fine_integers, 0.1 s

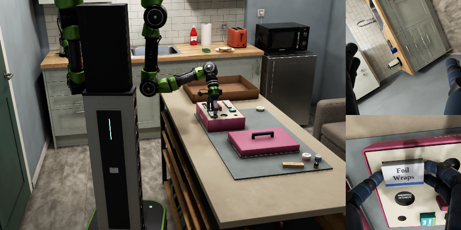R 28 -521 98, -1 0 -100, 97 23 -1, 59, tips 0 -38 146, 12 38 147, -12 38 147. L 500 351 307, 89 -10 -45, -36 45 -82, 126, tips 0 75 145, 12 -74 147, -12 -74 147. Base. Camera -1789 -431 827, 92 7 -38, 6 -100 -2
2778,-52110,9763,-19530,-24561,58,5891,0,-3823,14554,1152,3773,14687,-1151,3782,14652,49987,35067,30660,-10603,18491,-7738,12610,0,7517,14544,1151,-7408,14654,-1152,-7407,14654,0,0,0

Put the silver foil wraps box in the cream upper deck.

2779,-52120,9772,-19532,-24563,63,6462,0,-4055,14559,1151,4067,14693,-1152,4076,14658,49975,35084,30661,-10596,18487,-7735,12610,0,7519,14543,1151,-7410,14652,-1151,-7410,14652,-5,-6,1
